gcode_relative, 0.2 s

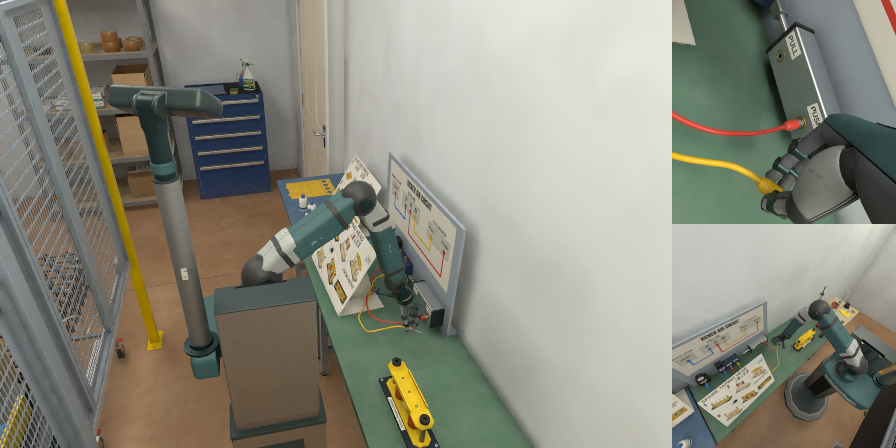R 149 -494 89, -28 7 -96, 51 -83 -21, 8, tips 14 31 125, 23 54 126, 7 55 125. Base. Camera -968 7 1234, 84 -18 -52, -21 -98 0

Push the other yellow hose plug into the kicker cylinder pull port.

G91 G1 X23.7 Y-1.0 Z5.6 A2.6 B2.5 C7.3 S0.0
